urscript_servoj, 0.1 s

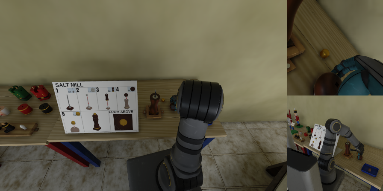R joints 1 15 -33 129 84 24 -102, 425 -163 831, 0 0 -100, 100 -8 0, 49, tips 13 6 105, 20 68 106, 5 68 105. Torso joints 475. Base. Camera 16 140 1446, 65 -16 -74, -23 -97 0
servoj([0.0234, 0.2629, -0.5782, 2.2584, 1.4618, 0.4179, -1.7790])
rq_move(99)
set_thumb([0.013, 0.006, 0.105])
set_index([0.020, 0.068, 0.106])
set_middle([0.005, 0.068, 0.105])
set_torso([0.475])
set_base([0.000, 0.000, 0.0000])

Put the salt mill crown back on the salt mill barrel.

servoj([0.0148, 0.2461, -0.5864, 2.2576, 1.4190, 0.4151, -1.7385])
rq_move(147)
set_thumb([0.014, 0.024, 0.103])
set_index([0.019, 0.058, 0.105])
set_middle([0.005, 0.058, 0.103])
